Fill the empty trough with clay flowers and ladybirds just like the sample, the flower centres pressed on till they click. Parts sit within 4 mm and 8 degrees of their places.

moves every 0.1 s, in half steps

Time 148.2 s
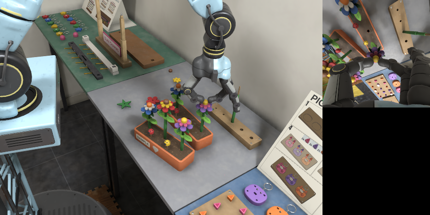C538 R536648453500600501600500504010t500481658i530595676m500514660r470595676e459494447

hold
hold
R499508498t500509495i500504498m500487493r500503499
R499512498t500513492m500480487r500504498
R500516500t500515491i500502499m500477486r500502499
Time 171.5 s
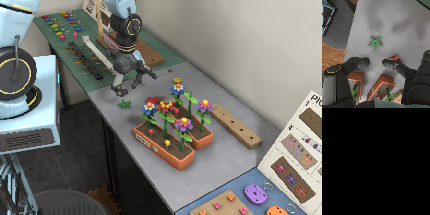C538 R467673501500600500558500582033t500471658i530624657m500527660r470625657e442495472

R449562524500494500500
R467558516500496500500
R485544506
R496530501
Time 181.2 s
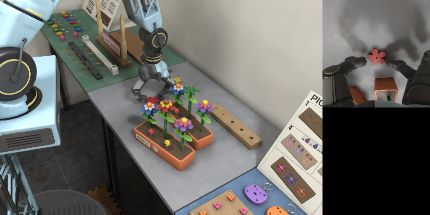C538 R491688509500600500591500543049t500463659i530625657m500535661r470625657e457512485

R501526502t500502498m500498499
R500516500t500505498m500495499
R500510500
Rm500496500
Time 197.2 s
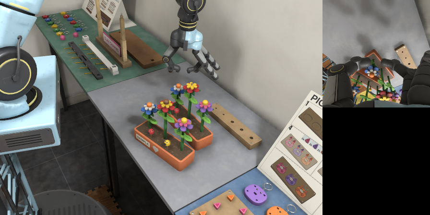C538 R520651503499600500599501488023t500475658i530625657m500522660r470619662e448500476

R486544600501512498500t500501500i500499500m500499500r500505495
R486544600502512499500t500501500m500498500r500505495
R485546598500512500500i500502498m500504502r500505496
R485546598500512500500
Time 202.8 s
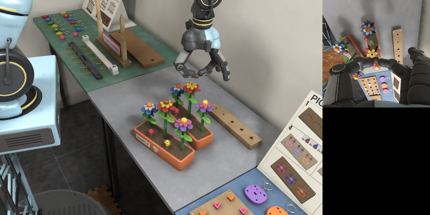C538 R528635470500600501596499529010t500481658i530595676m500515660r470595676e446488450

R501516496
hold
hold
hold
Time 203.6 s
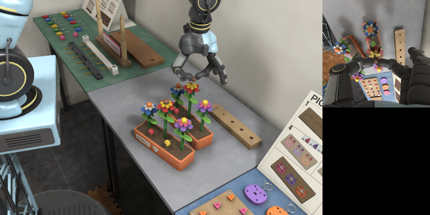C538 R526637469500600501596500529010t500481658i530595676m500515660r470595676e446488450

R492508500e490496501
R498510499
R500512500
R499512498
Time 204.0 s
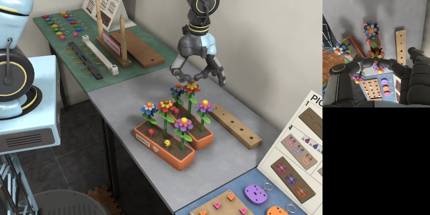C538 R525639470499600502596500529010t500481658i530595676m500515660r470595676e447488451

R500512500
R500512500
R500512500
R500510500
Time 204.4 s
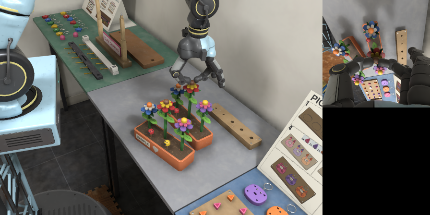C538 R525641469499600502596500529010t500481658i530595676m500515660r470595676e448489451

R500506500
hold
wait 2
R500506500t500508496i500503498m500486492r500503498
R500510500t500513493i500504498m500479487r500504498
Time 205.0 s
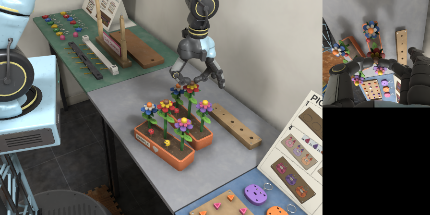C538 R525641470499600502596500529010t500481658i530595676m500515660r470595676e448489452

R500514500t500514492i500502499m500477485r500501499
R500518500i500499501r500499501
R500520500r500498501
R500520500t500515492i500498501m500477486r500498501
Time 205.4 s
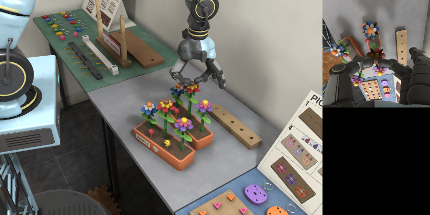C538 R525642469500600502596500529011t500481657i530597675m500515659r470597675e449490452

R498516501i500498501
R498508501
R498504499
R498498499
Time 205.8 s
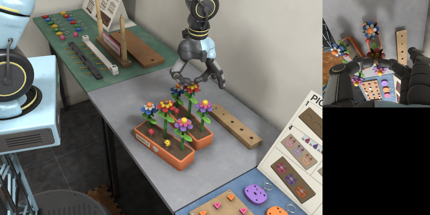C538 R525642469499600502596500529010t500482657i530595676m500515660r470595676e449490452

R498496501
R501496502
R500498500
hold
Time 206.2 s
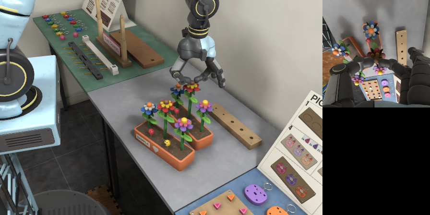C538 R525641470499600502596500529010t500482658i530595676m500515660r470595676e448489451

hold
hold
Rt500513492m500478487r500499501
R500504500t500509495m500485492
R502506499t500503498m500494497r500499500
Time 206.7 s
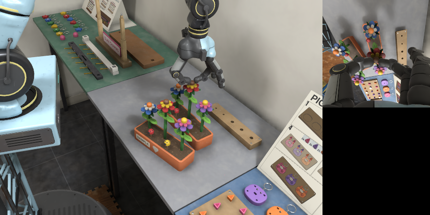C538 R525641469499600502596500529010t500482658i530595676m500515660r470595676e448489451

R500506500t500499500m500501500r500500499
R500504500r500501499
Rt500499500
Rt500498500m500502500
Rt500496500m500504500
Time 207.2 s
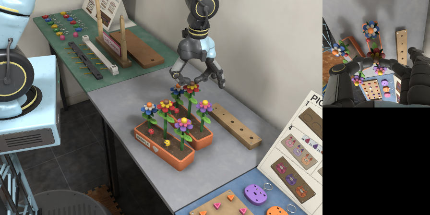C538 R525641469499600502596500529013t500480658i530595676m500517660r470595676e448489451

Rt500495500i500510495m500505500r500510495
R500500500t500497500i500517491r500516492
R500498500i500517490r500517490
R500494500i500516489r500516489
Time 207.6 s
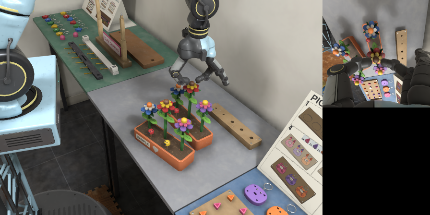C538 R525641470499600502596500529021t500477658i530609669m500521661r470609668e448489451

R500488500i500514489r500514490
R499476498i500511492
R491454497r500506495
R481432491t500499500i500503498m500501499
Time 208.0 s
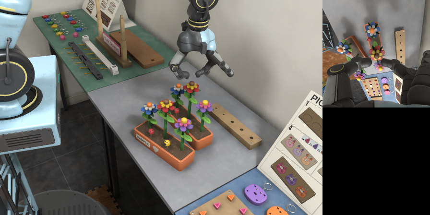C538 R525635469499600502596500529021t500477658i530624658m500521661r470623658e444487449

R459422483t500495500m500505500
R443422475498500499500t500492500m500508500
R441432476t500492500m500508500
R450444479
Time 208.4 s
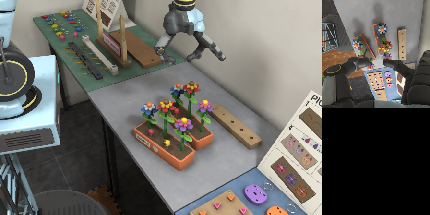C538 R513617464501600501596499529036t500470658i530624658m500529660r470625657e427479438

R467464487497500503500i500501499
R479478492
hold
R498500499i500502498
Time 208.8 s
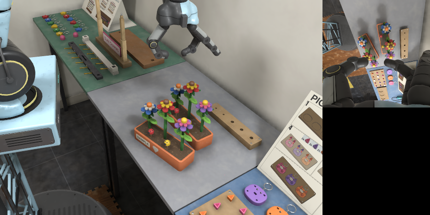C538 R509612463500600500596500529040t500468658i530623658m500530660r470625657e420477433

hold
hold
hold
hold
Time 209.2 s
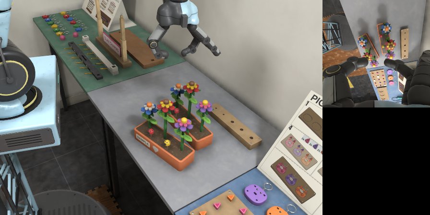C538 R509612463500600500596500529040t500467658i530623659m500530660r470625657e421477433

hold
hold
hold
hold
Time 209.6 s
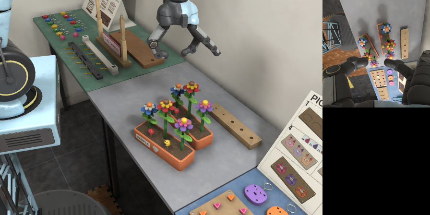C538 R509612463500600500596500529040t500467658i530623659m500530660r470625657e421477433

done
